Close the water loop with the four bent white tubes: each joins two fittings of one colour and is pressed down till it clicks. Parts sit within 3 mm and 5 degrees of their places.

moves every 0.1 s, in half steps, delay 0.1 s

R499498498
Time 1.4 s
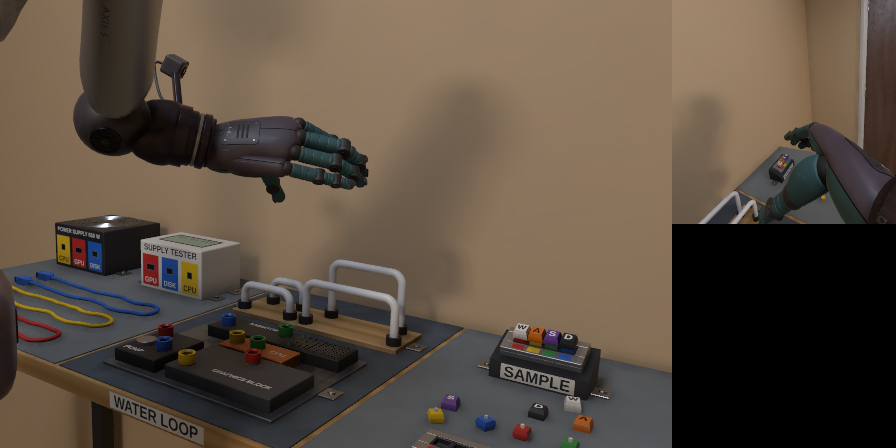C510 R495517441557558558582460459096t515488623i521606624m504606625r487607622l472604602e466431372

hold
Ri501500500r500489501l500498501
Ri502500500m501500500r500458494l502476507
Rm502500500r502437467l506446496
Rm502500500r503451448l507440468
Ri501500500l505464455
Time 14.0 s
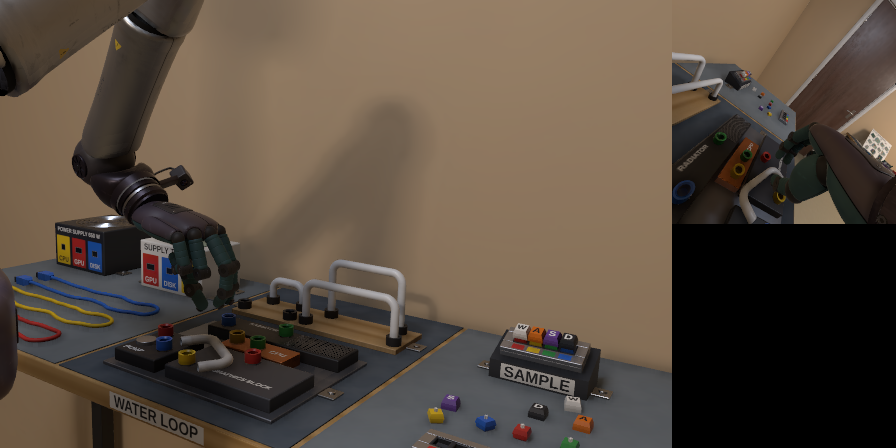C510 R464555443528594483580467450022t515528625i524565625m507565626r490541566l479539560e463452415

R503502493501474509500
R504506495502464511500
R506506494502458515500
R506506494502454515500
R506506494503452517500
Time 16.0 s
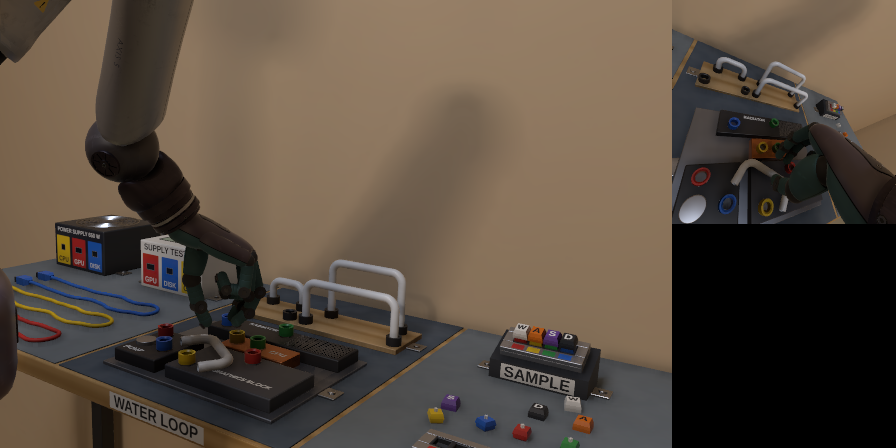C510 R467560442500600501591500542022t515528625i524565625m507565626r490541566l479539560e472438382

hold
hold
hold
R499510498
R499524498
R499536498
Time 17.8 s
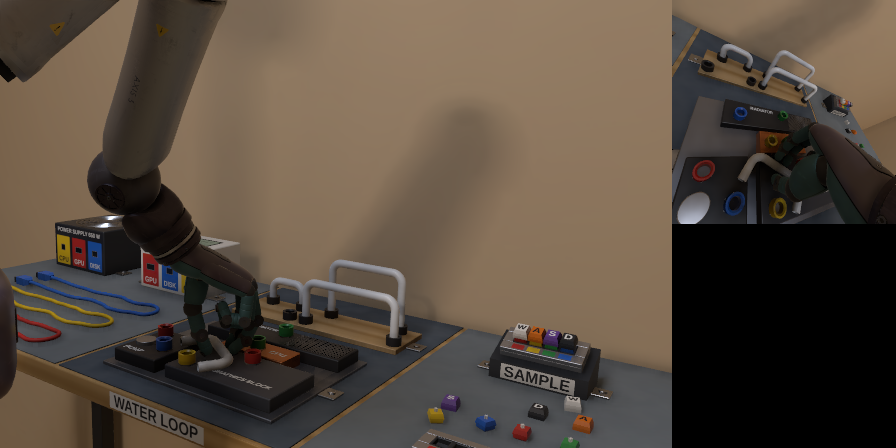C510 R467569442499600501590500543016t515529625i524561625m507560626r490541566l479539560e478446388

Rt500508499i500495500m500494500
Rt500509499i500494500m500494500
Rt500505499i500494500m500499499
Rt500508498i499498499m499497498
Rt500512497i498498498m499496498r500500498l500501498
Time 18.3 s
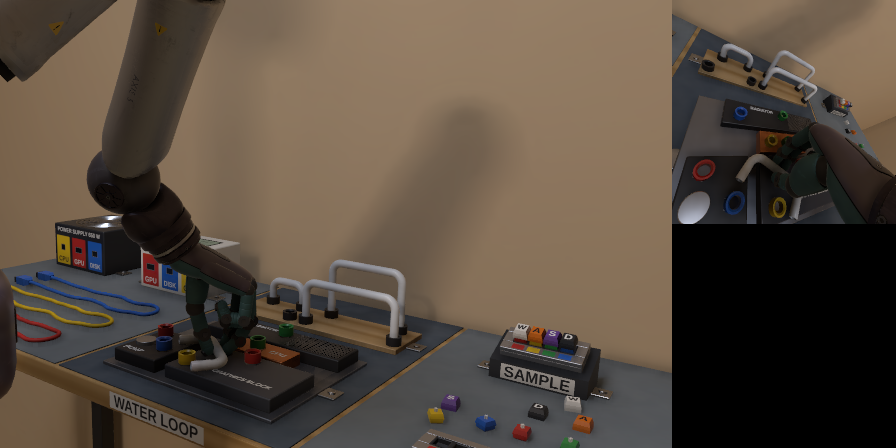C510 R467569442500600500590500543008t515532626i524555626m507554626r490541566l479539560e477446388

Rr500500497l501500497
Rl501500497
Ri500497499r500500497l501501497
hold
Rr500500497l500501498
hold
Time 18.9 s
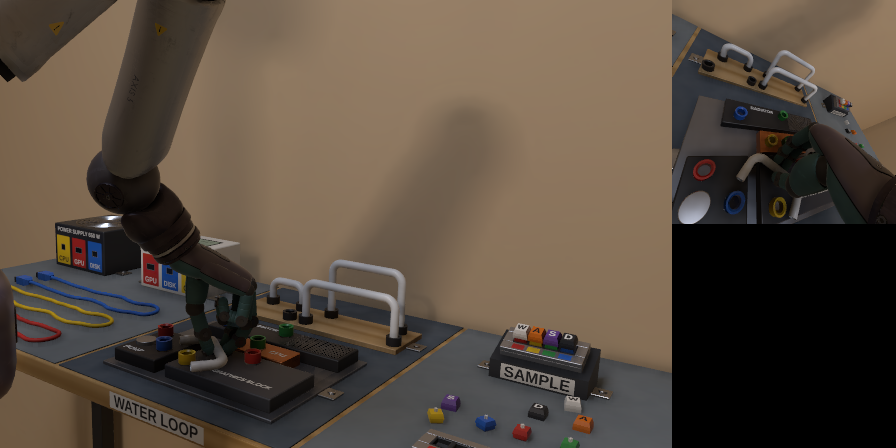C510 R467569442500600500590500543008t515532626i524556625m506554626r490541561l479540555e477446388

hold
R501502497t500511497r500501498l500501499
R501500497
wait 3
R501492497e501498490
R501482497e495488484
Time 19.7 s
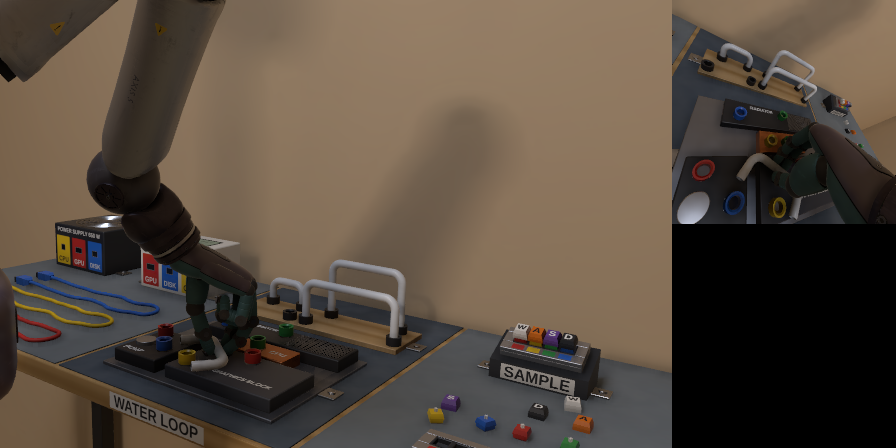C510 R467569442500600500590500543007t515533625i524556625m506554626r490541558l478541553e477446388

R501468497
R499458498
R499458498
R499462498
R501474497
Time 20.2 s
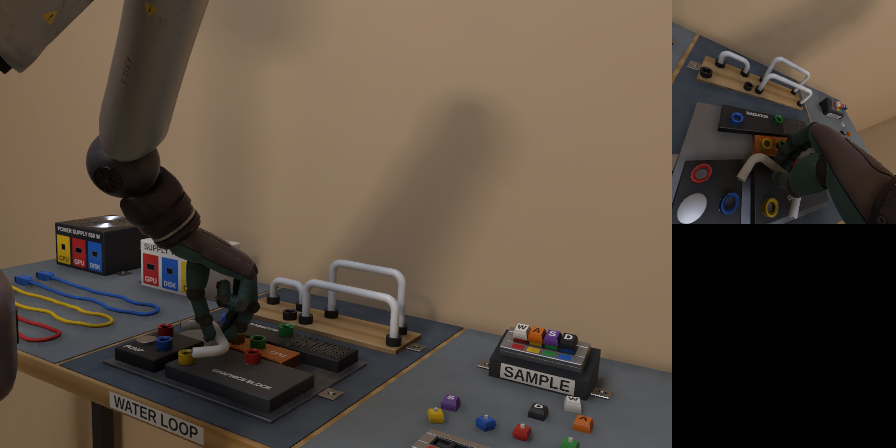C510 R467564442500600500590500543007t515533625i524556625m506555626r490541558l478541553e474441384

hold
R499494498
hold
hold
R499498498500504500500
R499498498500508500500
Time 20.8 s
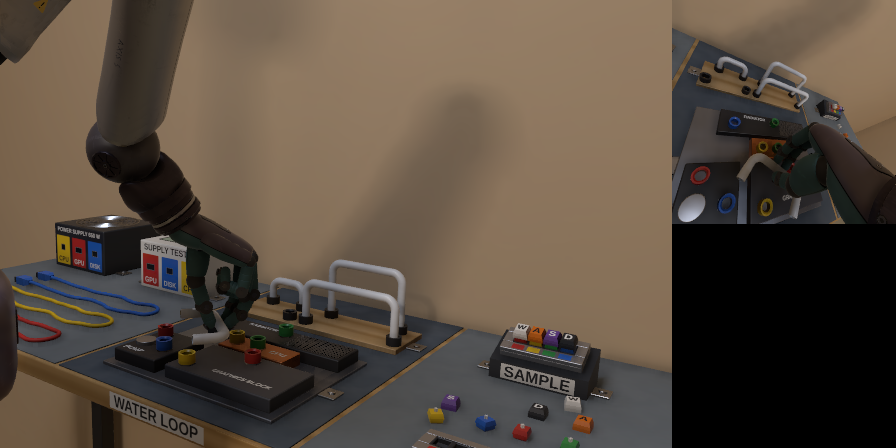C510 R467560442500600500590500543007t515533625i524556625m506555626r490541558l478541553e472438382

R499500498500516500500
R499500498500524500500
R497502499499532498500
R497502499501540497500
R497502499501544497500
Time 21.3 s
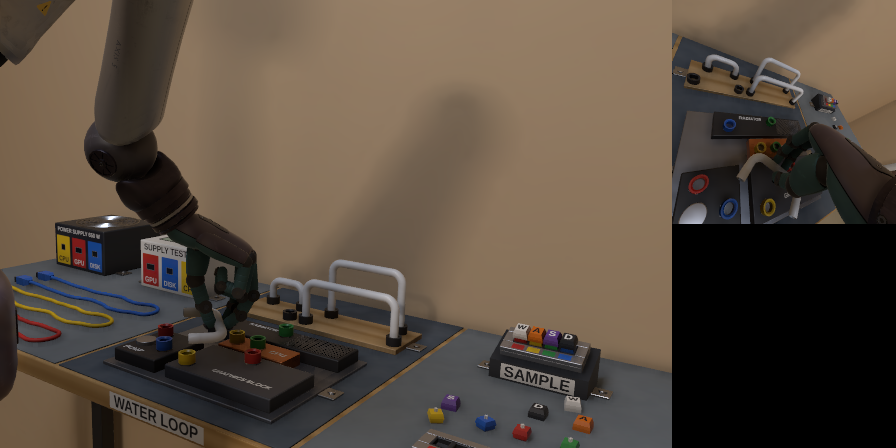C510 R467560442500600500595500532007t515533625i524556625m506555626r490541558l478541553e472439385

R496502498501548497500e504522542
R495502499499548498500
R495502499499548498500
R497502499498548497500
R497502499498548497500
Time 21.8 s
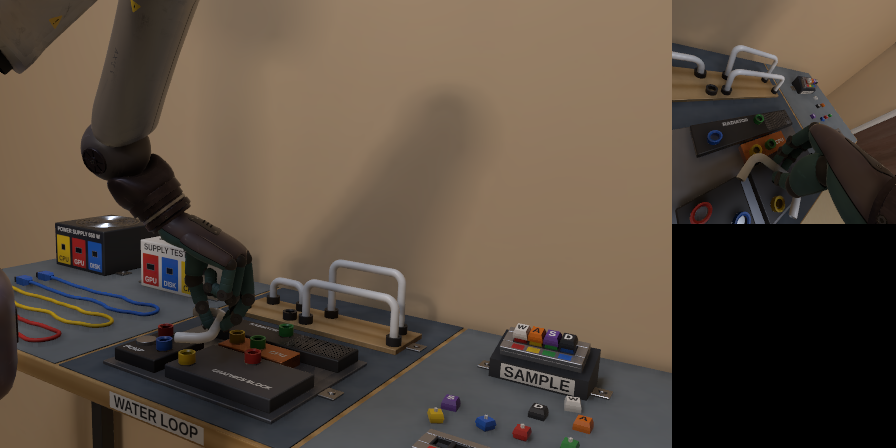C510 R467561442502600500600498501007t515533625i524556625m506555626r490541558l478541553e472443393

R497502499498550497500
R497502499501548497500
R497502499501548497500
R497502499501548497500
R497502499499544498500
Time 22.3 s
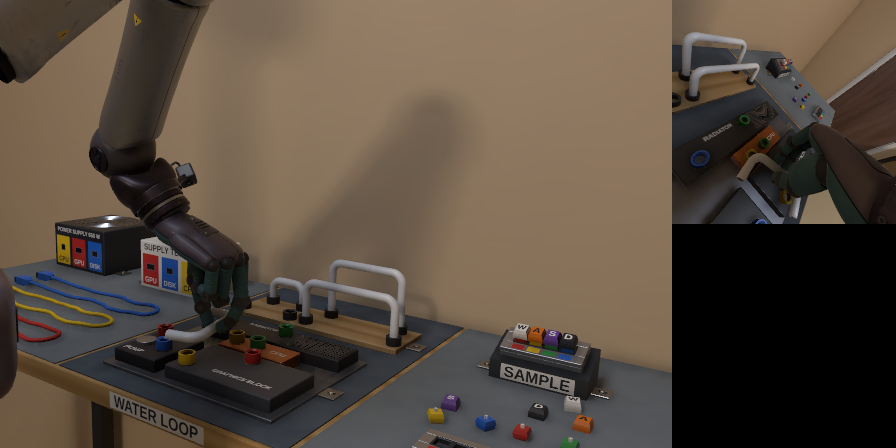C510 R466561442504600499595496468007t515533625i524556625m506555626r490541558l478541553e471447400

R499504498499538498500
R499512498499526498500
R498520497
R498520497500506500500
R499514498
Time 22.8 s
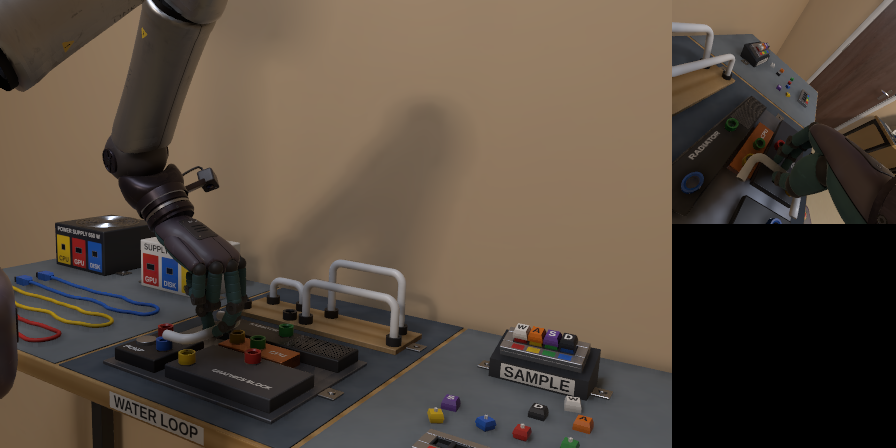C510 R466563442504600497584495447007t515533625i524556625m506555626r490541558l478541553e472450404

R499508498
hold
hold
hold
R499506498
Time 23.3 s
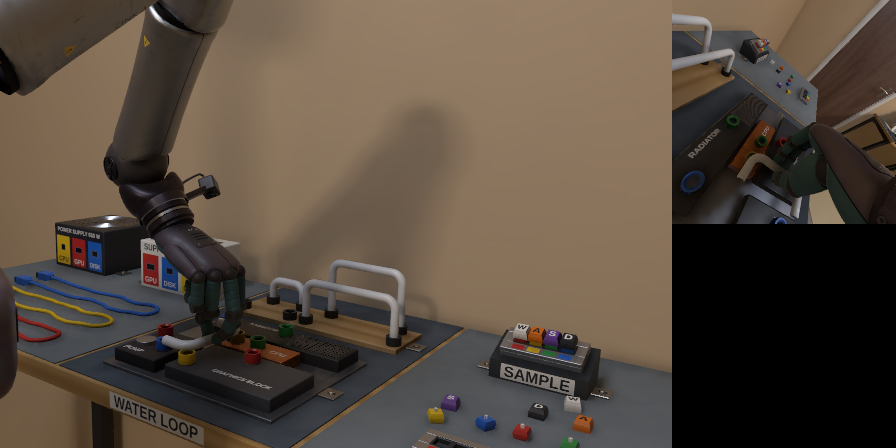C510 R466565442504600497584495446007t515533625i524556626m506555626r490541558l478541553e472452405

R497512499t500507498m500496498
R496518500t500502499i500499499m500499499e508520509
R496522500t500499500i500501500m500501500
Rt500496500i500503500m500503500
Rt500495500i500505500m500505500
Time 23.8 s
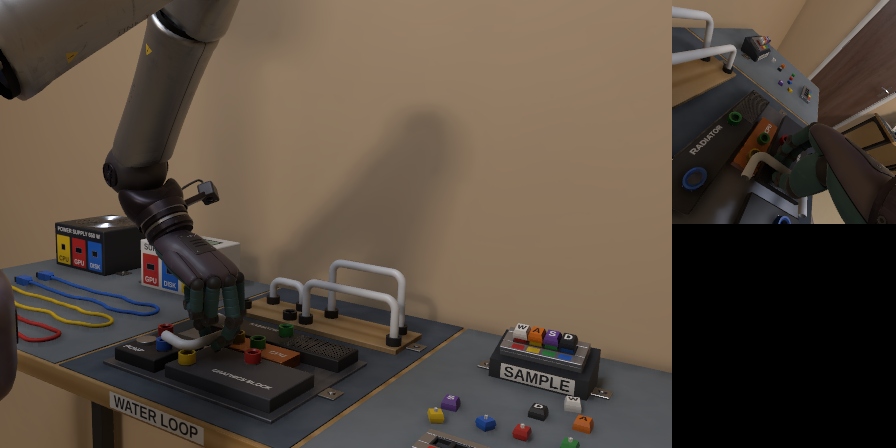C510 R466568443504600497584495446009t515533625i524557625m506556626r490541558l478541553e473454407

Rt500498500m500506500r500499503l500499502
Rt500501500m500503500r500499504l500499504
Rr500500504l500500503
Rt500502499r500501503l500500502
Rr500500502l500500502
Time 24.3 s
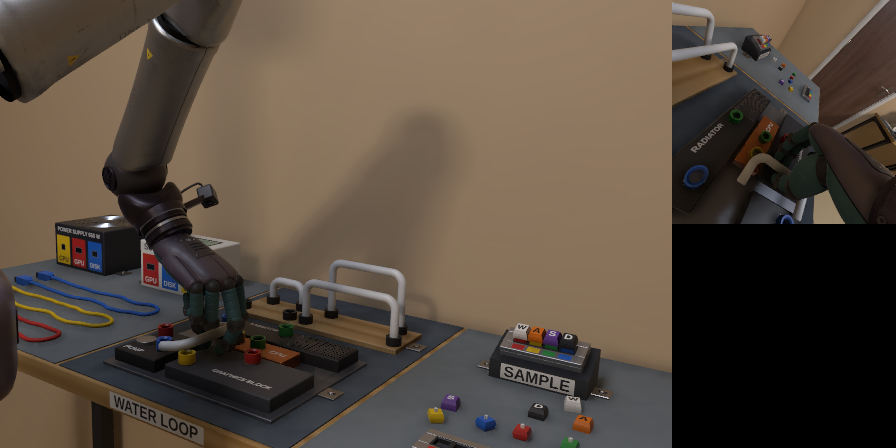C510 R465569443504600497584495446016t515531625i524562625m506562626r490541562l478540557e473455407

Rt500503499i500499500m500497499r500499503l501499503
Ri499499500m500498499l501499502
Rt501507498i499497499m500496498r500500499l501499499
Rt501500500i500499500m500499500r500500501l500499500
Rt500503500i500498500m500498500r500500499l500500499
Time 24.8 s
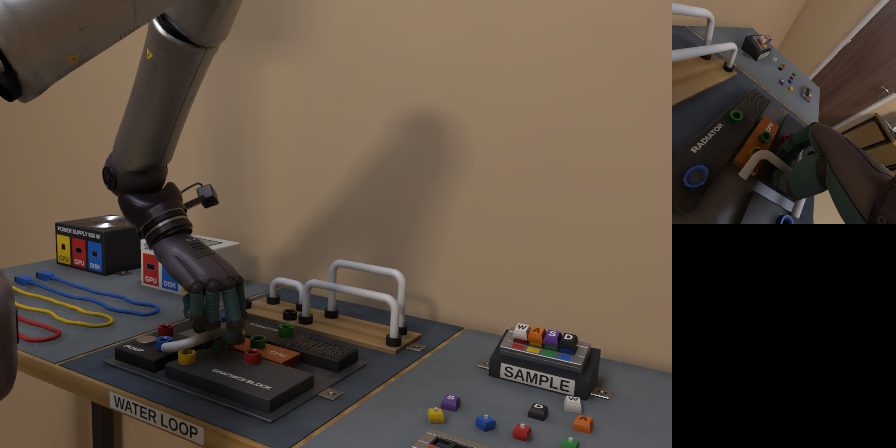C510 R465569443504600497584495446008t515536623i523560625m506558624r490540565l479539558e473455407

Rt500502500m500499500r500500497l500501498
Rt500501500i500497500m500499500r500500501l500500501
Rt500501500i500499500m500499500r500500501l500500501
Rt500498501m500501501r500500502l500500502
Rt500502500i500499500m500499500l501500500
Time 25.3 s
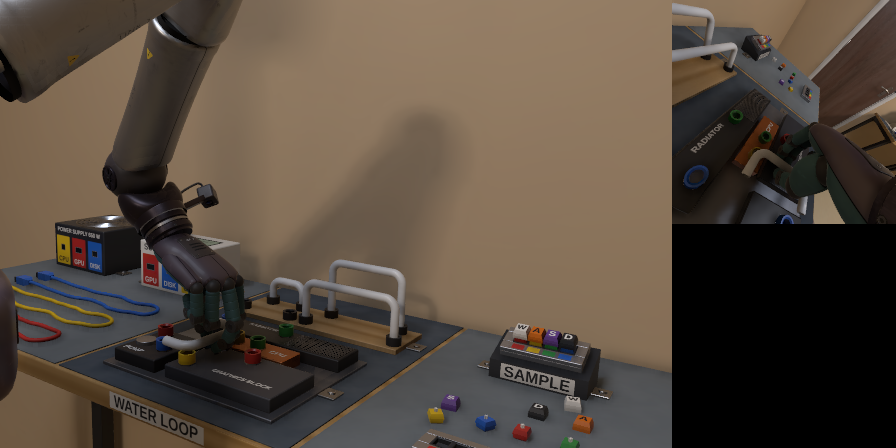C510 R465568443504600497584495446005t515537624i524558625m506557625r490540565l478539559e473455407

Rt500499500i500501500m500501500r500500501l501500501
Rt500504499i500498499m500498499r500500499l500500499
Rt500499500i500499500m500499500r500500501l500500501
Rt500504499i500498499m500498499r500500499l500500499
Rt500504499r500500497l501500497
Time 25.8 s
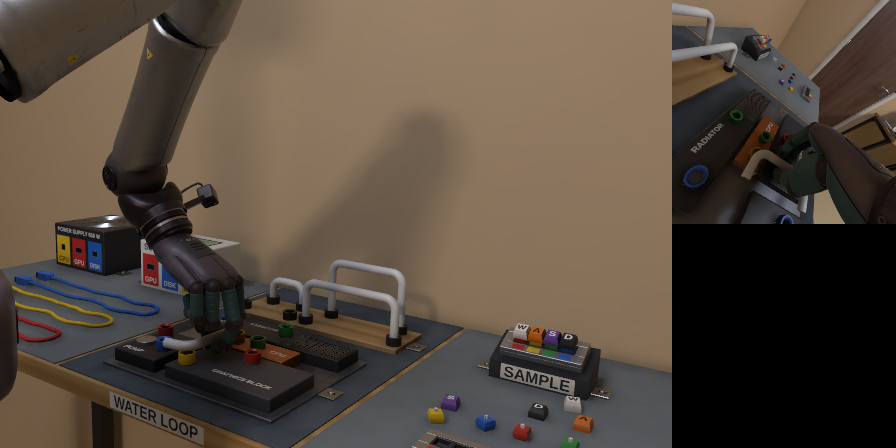C510 R465569443504600497584495446004t515538624i524557625m506556625r490540565l479539559e473455407

R497492499l501500497
R494478501m500499500r500500497l501500497
R492464502r500500497l500500498
R492450502l500500498
R497444499r500501498l500501498
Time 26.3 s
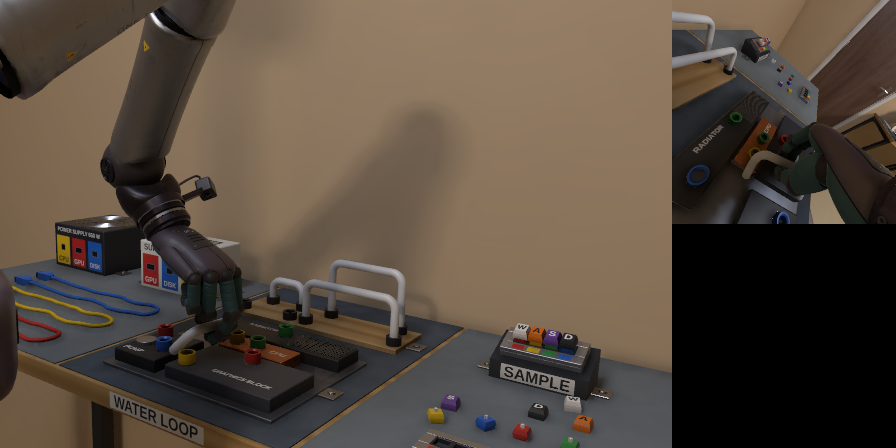C510 R465565443504600497584495446000t515542623i524555624m506555624r490540561l479539555e472453406

R501440497
R506444494r500501499l500501499
R507450491r499501499
R505464492
hold
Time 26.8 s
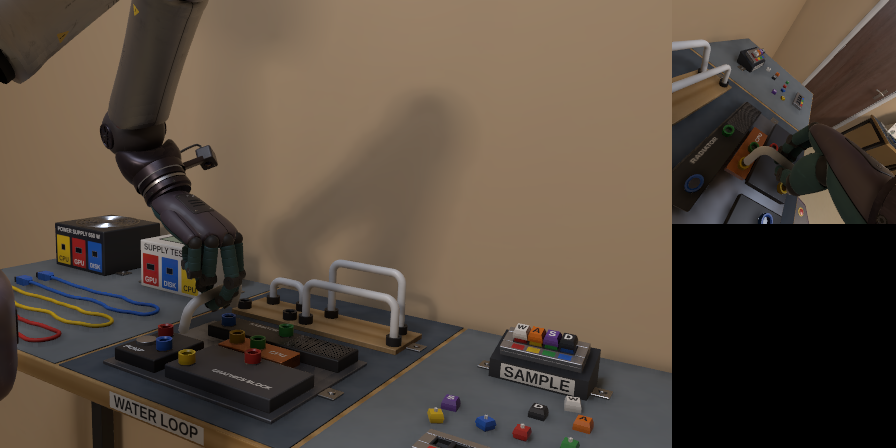C510 R465554443504600497584495446000t515542623i524555624m506555624r490541559l479541553e470446401

Rr500501499
R501496497
hold
hold
hold
Rt501509497i499495499m499496498r500500501
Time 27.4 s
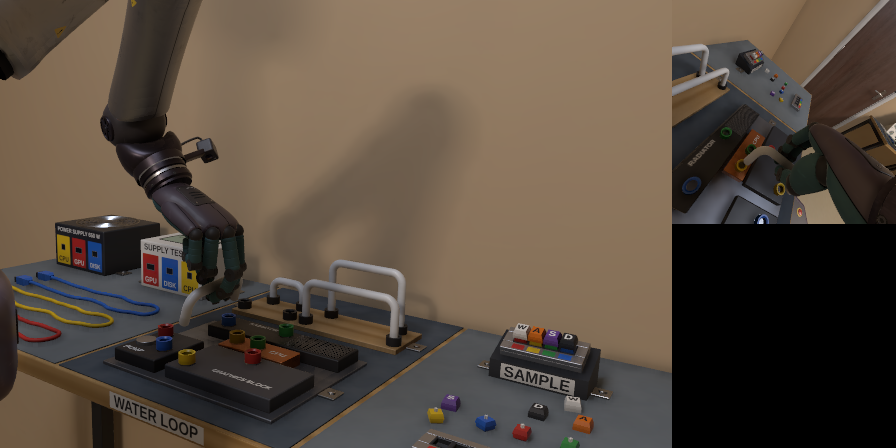C510 R465553443504600497584495446000t515542623i524555624m506555624r490542558l478541553e469444399

Rt500500501i500499501m500497501r500498508l500498507
Rt499498502
Rt499499502i500498501m500498501
Rt500501501i500497501m500498500
Ri500497500m500499500
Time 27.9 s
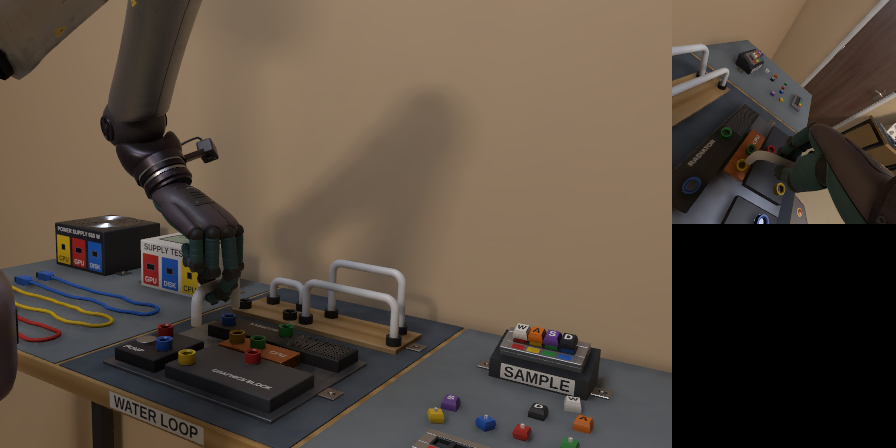C510 R465553443504600497584495446000t515541624i524554626m506552625r490540566l478539560e469444399

Rt501512495i499495497m500494497r500500499l501501498
Rt503524489i497490495m499489494r500500497
Rt504529484i497487493m498486491l501501497
Rt503527486i497487494m498487492r500500497
Rr500500497l501500498
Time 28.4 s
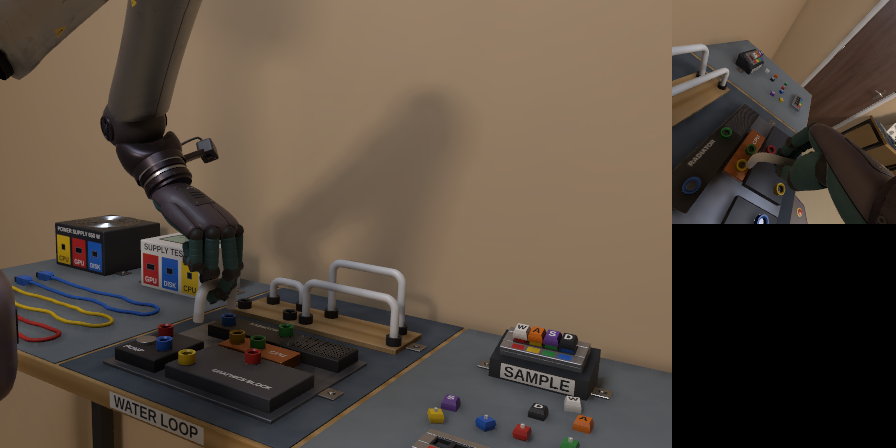C510 R465553443504600497584495446000t516546623i525552624m507550624r490540563l479540557e469444399

Rr500500497l500500498
Rr500500497l500500498
Rr500500497l500500498
Rr500501497l500501498
Rl500501498
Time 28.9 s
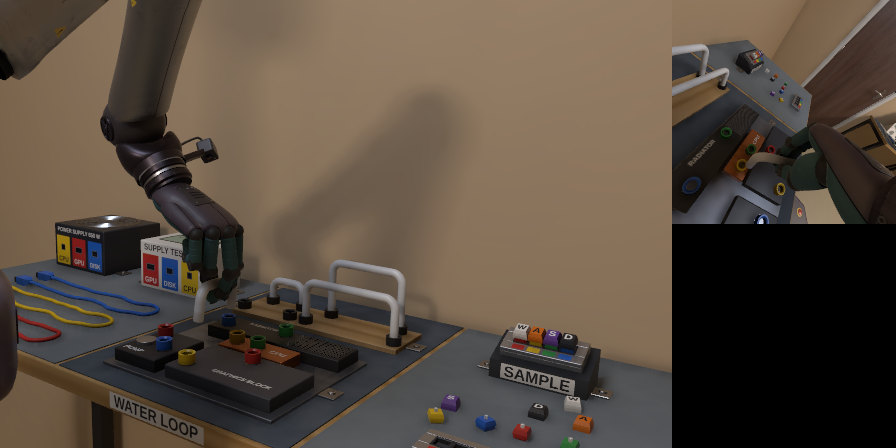C510 R465553443504600497584495446000t516546623i525552624m507550624r490540559l479540554e469444399

Rr500501498l500501498
Rr500501499
Rt503525488m498488494
Rt501512495i498494498m499494497
Rt500499500i500501500m499500500r500499500l500500501
Rt500498500i500502500m500502500
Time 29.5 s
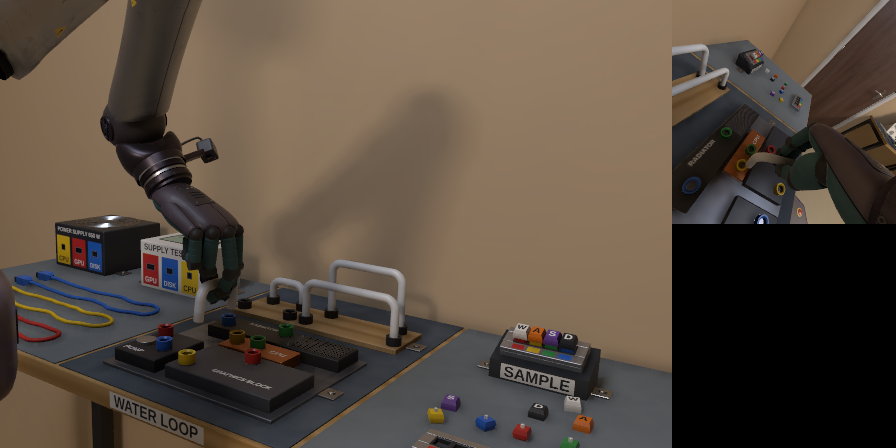C510 R465553443504600497584495446000t516545623i525552625m507550625r490542557l478541552e469444399

Rt500498500i500503500m500503500
Rt500498500m501504500r500500501
Rt499496500m500504500r500500504l501498503
Rt499496500i499501500r500499504l500499503
Rt499496501r500500506
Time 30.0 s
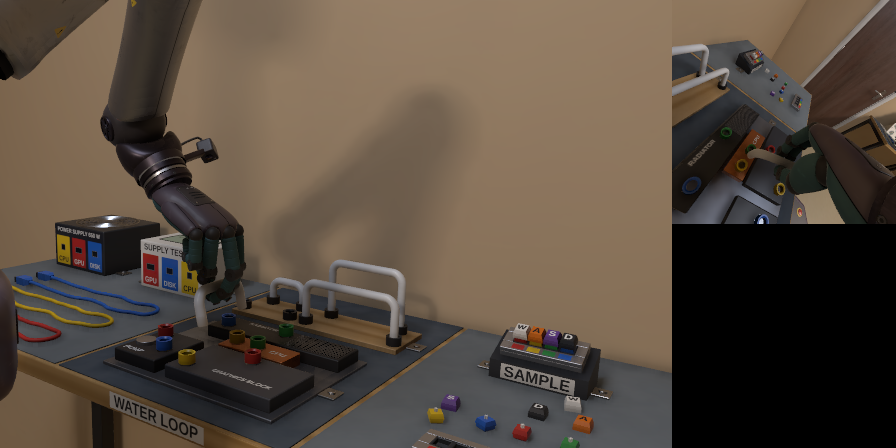C510 R465553443504600497584495446000t516540623i525556625m507555625r490540560l478540554e469444399

Rm500501501l500500502
Rr500501503
Rr500500502l501500502
hold
Rl500500502
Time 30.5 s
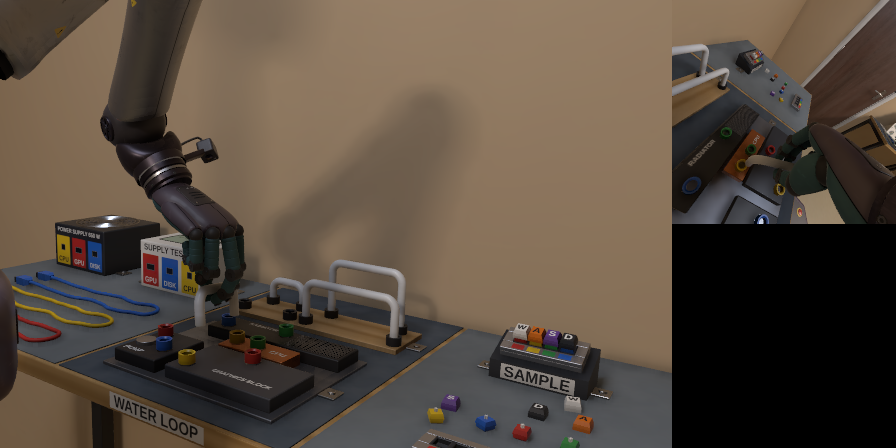C510 R465553443504600497584495446005t515537624i524556625m507557626r491540565l479540557e469444399

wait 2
R501486497l501499501
R501474497
R501462497503502501500
R498460497505506501500
R498466497511514503500
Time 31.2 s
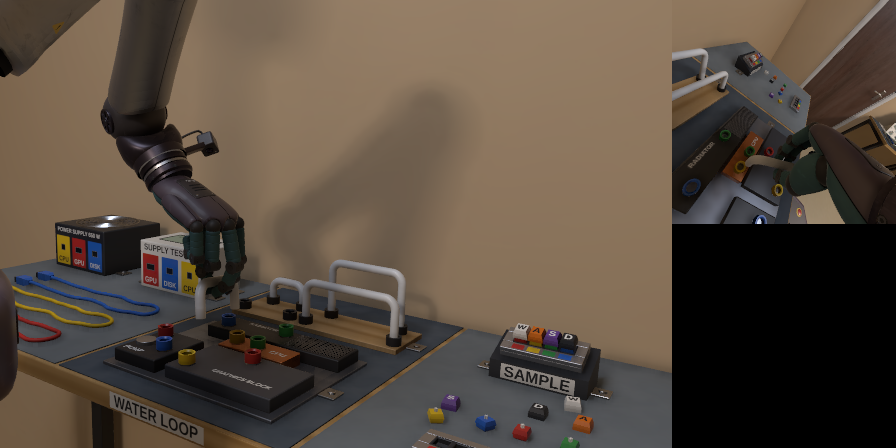C510 R465551443504600497584495446005t515537624i524556625m507557626r491540566l479539560e468442397

R498476497516524504500
R497494495520530507500
R495514496523534507500
R495538496520530507500
R495556496517526506500
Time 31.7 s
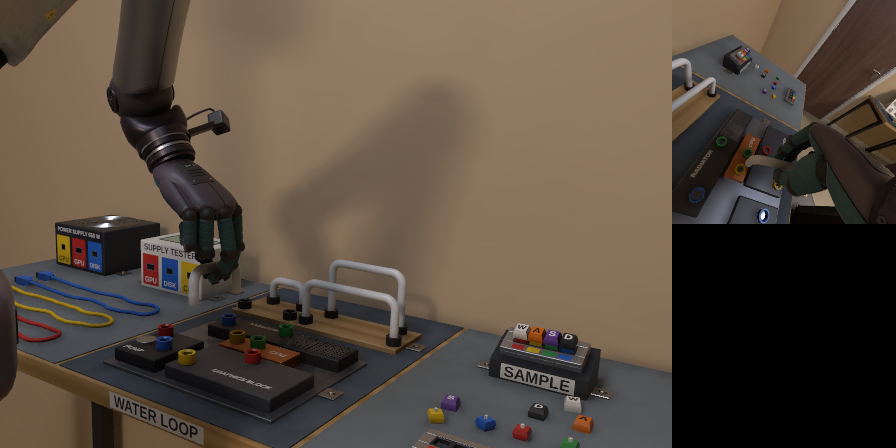C510 R465546443502600506576502435005t515537624i524556625m507557626r491540566l479539560e468439392

R498558497512518505500
R498548497
R499530498
R499516498i500500501
hold
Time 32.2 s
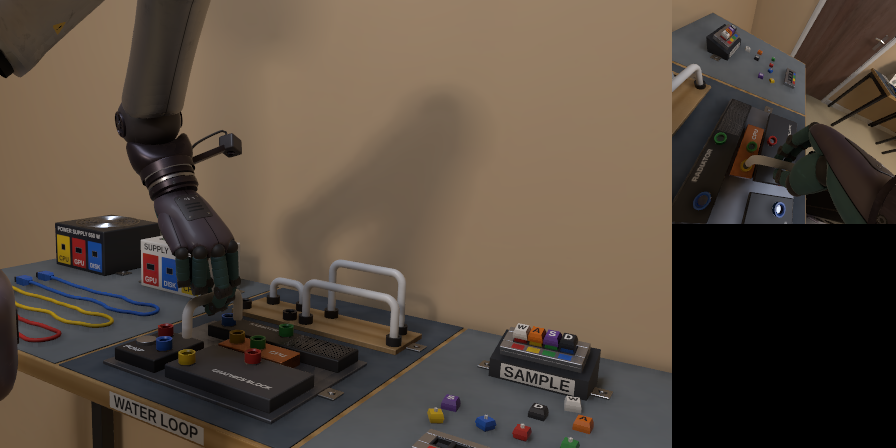C510 R464556443500599515566511426005t515537624i524556625m507557626r491540566l479539560e471444395

hold
hold
hold
R500504496504500495500
R500510496507500491500
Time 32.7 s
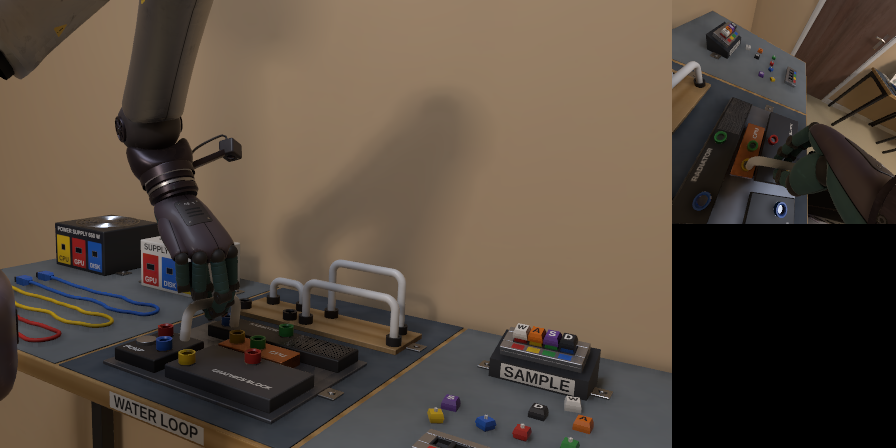C510 R464557443500599516566512426005t515537625i524557626m507557626r491540566l479539560e472444395

R498512497507500491500
R498514497
R501514497
R501514497
hold
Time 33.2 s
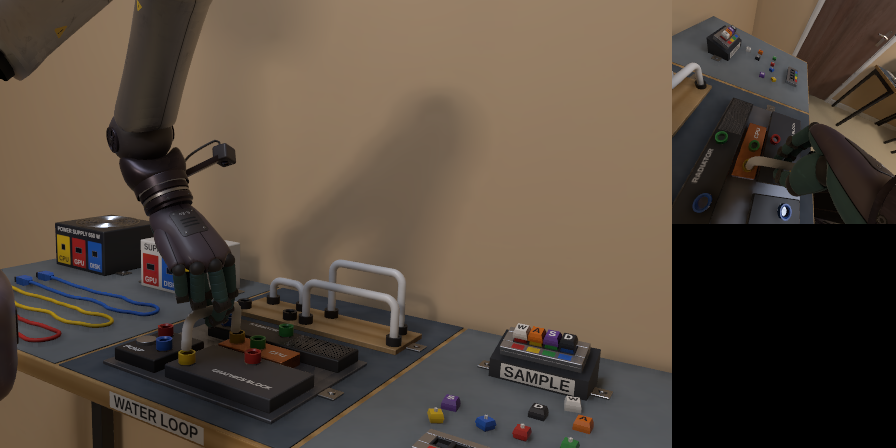C510 R464560443504598518566511426005t515537625i524557626m507557626r491540566l479539560e471445397

hold
hold
hold
R499504498501500497500
R499508498500502496500e504512511
R499510498
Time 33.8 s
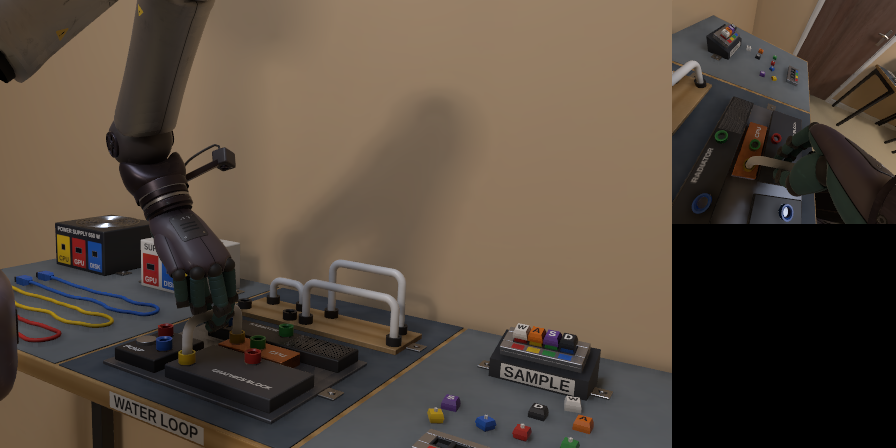C510 R464561443505598519566511426005t515537625i524556626m507557626r491540566l479539560e471446398

R499510498t500495500i500505500m499505500
Rt500494500i500506500m499506500
hold
hold
hold
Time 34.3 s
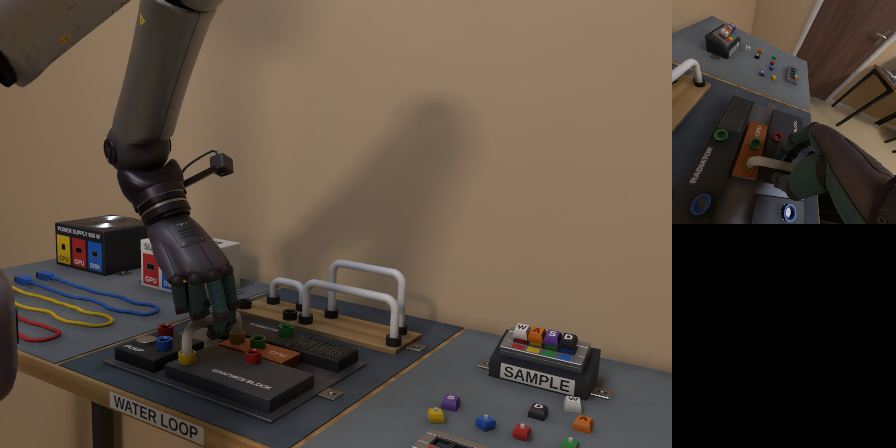C510 R464563443506598518566510425016t515532625i524562626m506562626r491540566l479539560e472447400

hold
R501496497
R500484496
R498474497497498499500
R496472498490494494500
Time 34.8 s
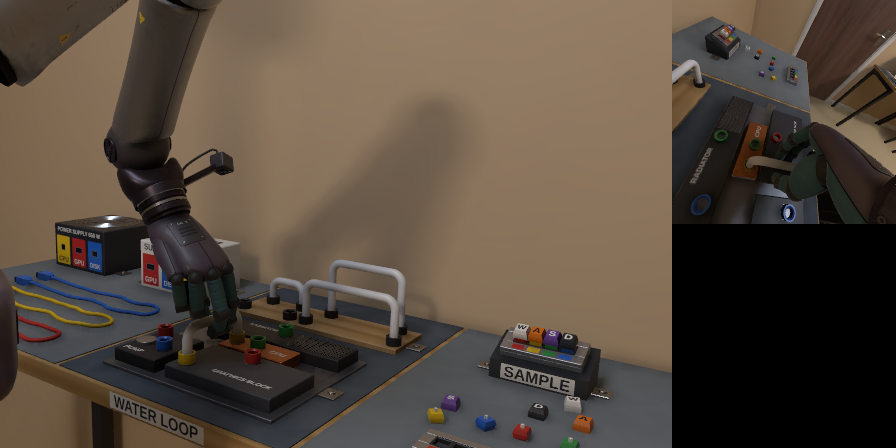C510 R464562443506598518566509425016t515531624i524562626m506563626r491540566l479539560e472447399

R497478502480488491500
R496486505472482484500
R494490506465478481500
R494492506462476479500
R494492506462476479500
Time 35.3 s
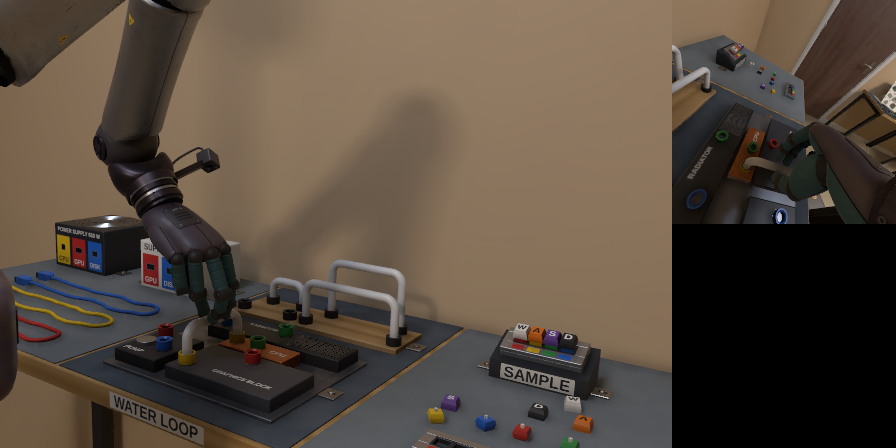C510 R464558443514599503573492432016t515531624i524562626m506563626r491540566l479539560e468447404

R496494505464478479500
R496494505469482483500
R497496502476486486500
R497496502483490491500
hold
